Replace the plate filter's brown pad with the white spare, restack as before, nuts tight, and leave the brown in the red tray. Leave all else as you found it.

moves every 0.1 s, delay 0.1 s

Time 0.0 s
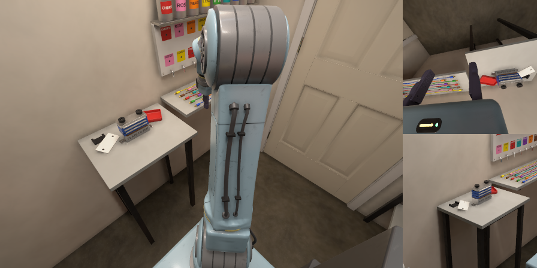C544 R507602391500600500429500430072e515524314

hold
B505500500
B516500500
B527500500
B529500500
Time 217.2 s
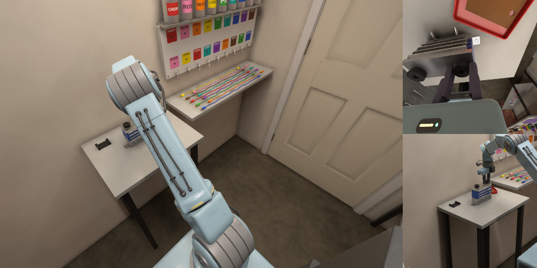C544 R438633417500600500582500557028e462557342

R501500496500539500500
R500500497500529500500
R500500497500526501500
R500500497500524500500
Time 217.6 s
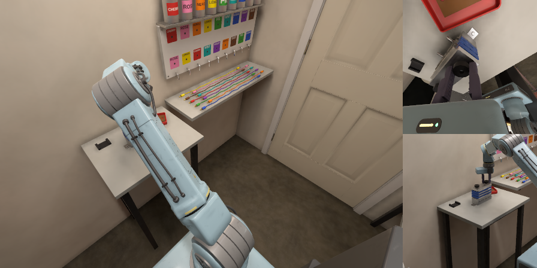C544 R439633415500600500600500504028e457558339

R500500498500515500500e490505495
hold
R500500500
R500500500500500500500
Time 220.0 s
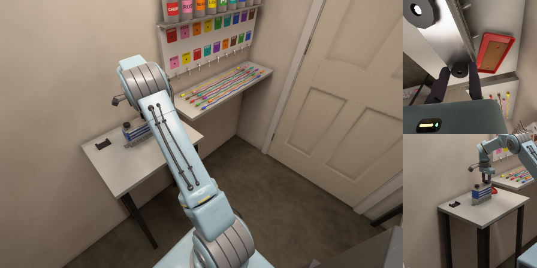C544 R432633418500600500425500566038e471557350

R497500492500444500500
R499500491500444500500
R500500491500445500500
R502500492500446500500
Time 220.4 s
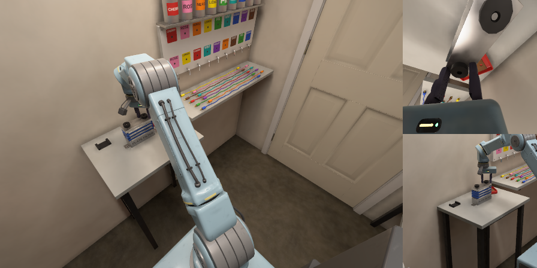C544 R431634414500600500401500486038e476555351

R504500492500446500500
R506500493500444500500
R507500495500445500500
R508500496500446500500
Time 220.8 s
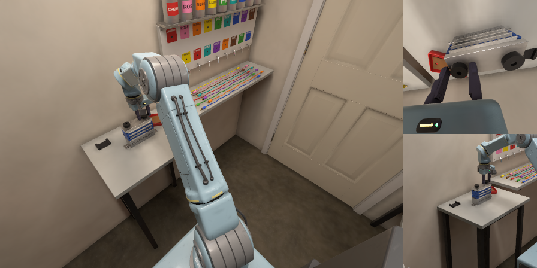C544 R433634411500600500444500417038e483553352

R508500498500447501500
R508500500500447501500
R508500501500447500500
R508500502500448500500e517503509
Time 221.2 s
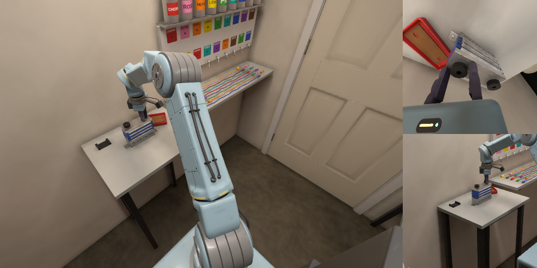C544 R437633411500600500523500403038e490553355

R507500504500450500500e517505510
R506500506500450500500
R504500506500450500500
R503501507500450501500
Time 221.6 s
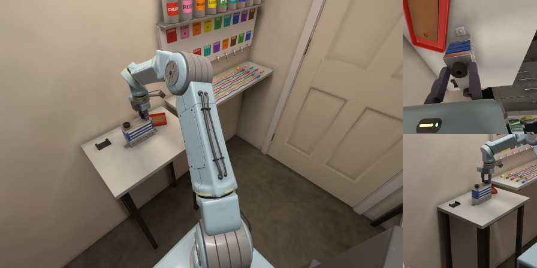C544 R439633412500600500585500447038e496555359

R502500508500451501500e512510511
R501500507500453500500e516516516
R498500506500460500500e514518516
R496500504500469500500e506512510
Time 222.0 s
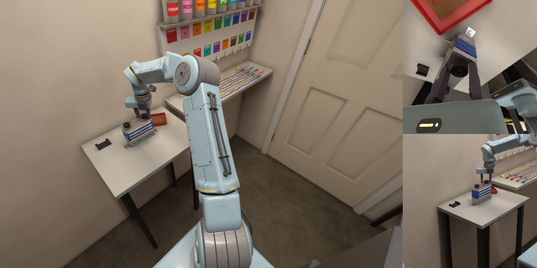C544 R440634415500600500599500516038e501562366

R497500501500483500500
hold
hold
R499500500500500500500
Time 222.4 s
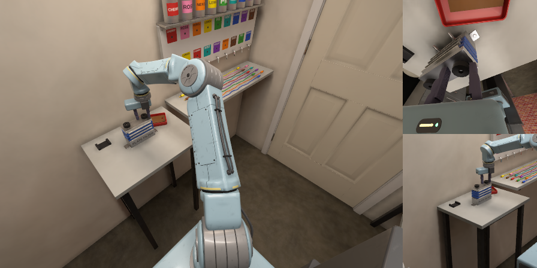C544 R439634416500600500593500537038e502563366

hold
R500500500500500500462
hold
hold
hold
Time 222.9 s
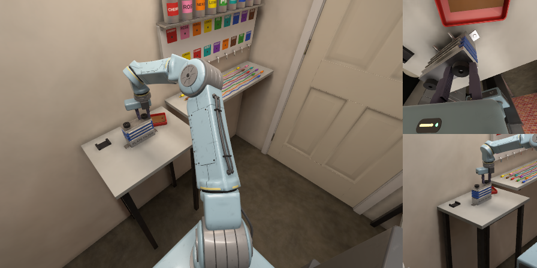C544 R439634416500600500593500538029e501563366

hold
R500500500
R500500500500504500500
R500500498500520500500
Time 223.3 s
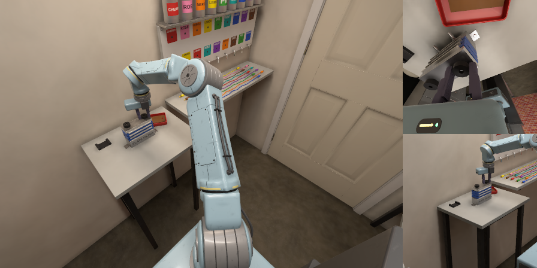C544 R439634416500600500593500537028e501563366

R501500496500538500500e493490491
R500500495500547500500e490487488
R499500494500550500500
R498500495500549500500
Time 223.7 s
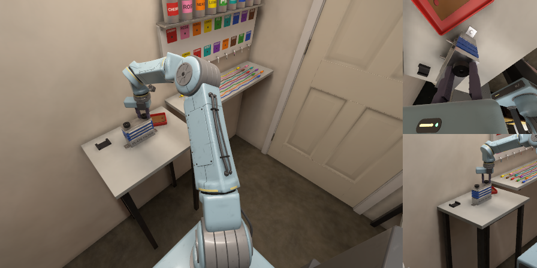C544 R439634414500600500598500480028e498558362

R497500495500549500500
R496500496500549500500
R496500496500551500500
R495500497500552500500
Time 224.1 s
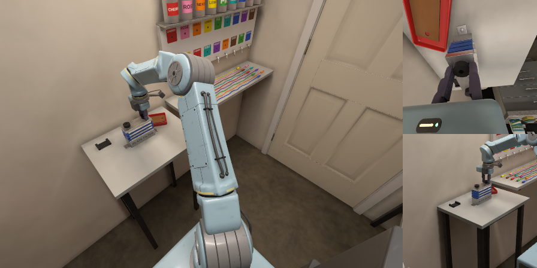C544 R438634412499600500558500418028e493555358

R495500498500552499500
R495500499500552499500
R495500501499552500500e488501496
R495500502499554500500e488502497
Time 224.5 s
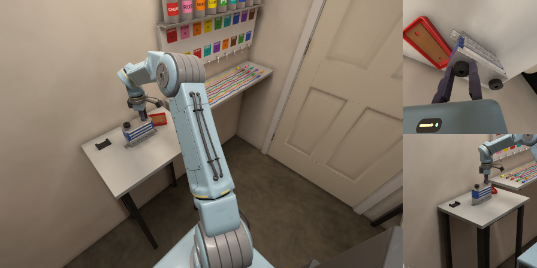C544 R435634412500600500482500402028e487554355

R495500503499554500500e486502496
R496500503499555500500e485502496
R497500504499555500500e486503497
R498500505499556500500
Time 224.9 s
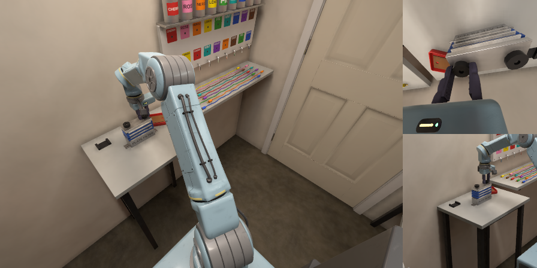C544 R433634413500600501415500447028e481554353

R499500505499557500500
R500500505499557500500
R502500505499557501500
R503500505499558501500
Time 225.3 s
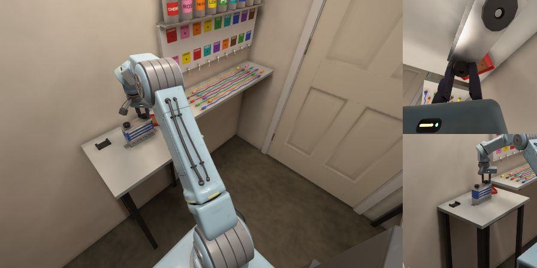C544 R432634416500600501405500530028e475556351

R504500504499557501500
R505500503499557501500
R505500502499558500500
R506500500500558500500e492499494
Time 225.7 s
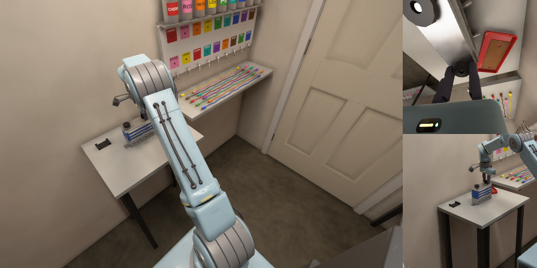C544 R434634418500600500462500592028e470557349

R506500499500557500500
R508501498499557500500
R507501497499558500500
R507500495499558500500
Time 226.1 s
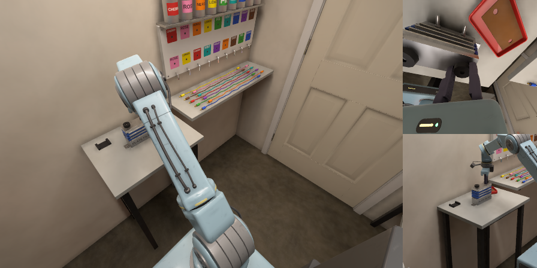C544 R437634418500600500545500589027e465557345

R505500495499547500500
R503500497499525500500
hold
hold
